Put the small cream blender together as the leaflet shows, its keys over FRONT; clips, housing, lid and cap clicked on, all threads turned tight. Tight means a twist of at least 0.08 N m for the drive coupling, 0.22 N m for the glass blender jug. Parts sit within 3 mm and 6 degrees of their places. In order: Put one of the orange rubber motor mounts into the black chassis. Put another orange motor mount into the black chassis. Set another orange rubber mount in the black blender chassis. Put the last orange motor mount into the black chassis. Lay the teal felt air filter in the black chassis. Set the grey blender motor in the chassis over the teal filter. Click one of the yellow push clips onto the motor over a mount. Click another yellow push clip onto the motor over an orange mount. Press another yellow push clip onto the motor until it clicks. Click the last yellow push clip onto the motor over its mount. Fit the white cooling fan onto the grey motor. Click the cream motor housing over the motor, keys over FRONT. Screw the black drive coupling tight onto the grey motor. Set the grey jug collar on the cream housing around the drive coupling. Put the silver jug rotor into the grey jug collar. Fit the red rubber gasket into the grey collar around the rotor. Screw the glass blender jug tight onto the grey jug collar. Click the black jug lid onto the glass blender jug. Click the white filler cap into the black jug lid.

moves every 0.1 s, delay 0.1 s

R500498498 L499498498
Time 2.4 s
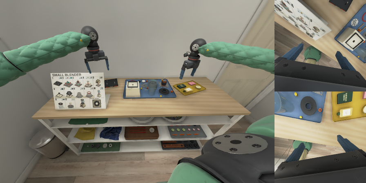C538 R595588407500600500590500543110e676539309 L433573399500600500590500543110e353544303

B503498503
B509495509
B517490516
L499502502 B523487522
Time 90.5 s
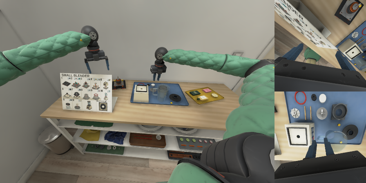C538 R542601414498599512599500516025e651548348 L433572398500600500590500543110e354543302

R556503467501504500500
R554512468501504500500
R549526471501504499500
R540540476500503499500
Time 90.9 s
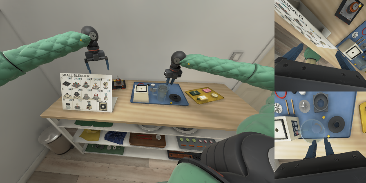C538 R566604401498599514599501511025e669555324 L433572399500600500590500543110e353543303

R526552484500502500500
R515557490
R505548495
R501534498
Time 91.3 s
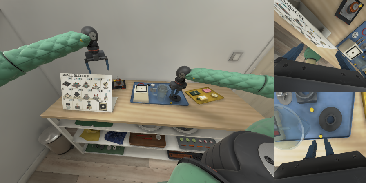C538 R576626396499599514600500508025e676558311 L433573399500600500590500543110e353544303

R500517498
R500503498
hold
hold
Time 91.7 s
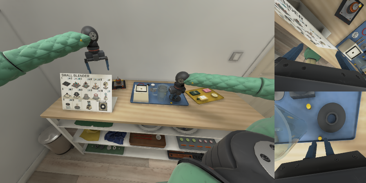C538 R576633396499599514600500508025e676558311 L433573399500600500590500543110e353543303

hold
hold
hold
R499499499
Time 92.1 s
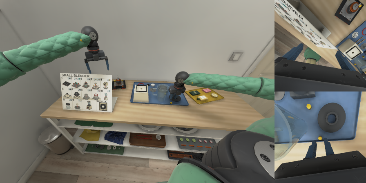C538 R576633396499599514600500508025e676558311 L433573399500600500590500543110e353543303

hold
R499498499
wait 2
R498507498
R497516498
